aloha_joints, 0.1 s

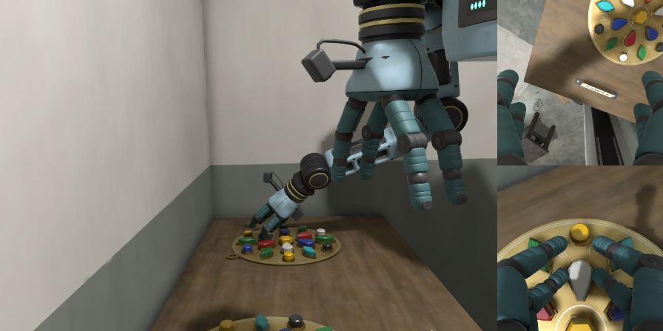R joints -26 7 25 91 -15 -33 137, 315 -531 39, 43 -54 -72, -78 -62 0, 23, tips 19 -20 131, 19 19 131, -19 19 131, -19 -19 131. L joints 73 43 -83 110 -103 90 -24, 431 137 289, 0 0 -100, 0 -100 0, 112, tips 19 66 131, 19 -66 131, -19 -66 131, -19 66 131. Torso joints 871. Base. Camera 702 488 374, -33 -93 -15, -94 33 -4
[1.278, 0.756, -1.452, 1.917, -1.798, 1.563, -0.421, 1.00, 0.019, 0.066, 0.131, 0.019, -0.066, 0.131, -0.019, -0.066, 0.131, -0.019, 0.066, 0.131, -0.461, 0.123, 0.434, 1.594, -0.256, -0.583, 2.388, 0.20, 0.019, -0.020, 0.131, 0.019, 0.019, 0.131, -0.019, 0.019, 0.131, -0.019, -0.019, 0.131, 0.871, 0.000, 0.000, 0.000]

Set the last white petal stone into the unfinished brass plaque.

[1.278, 0.756, -1.452, 1.918, -1.798, 1.563, -0.421, 1.00, 0.019, 0.066, 0.131, 0.019, -0.066, 0.131, -0.019, -0.066, 0.131, -0.019, 0.066, 0.131, -0.455, 0.121, 0.435, 1.581, -0.260, -0.575, 2.389, 0.32, 0.019, -0.026, 0.131, 0.019, 0.026, 0.131, -0.019, 0.021, 0.130, -0.019, -0.020, 0.130, 0.871, 0.000, 0.000, 0.000]
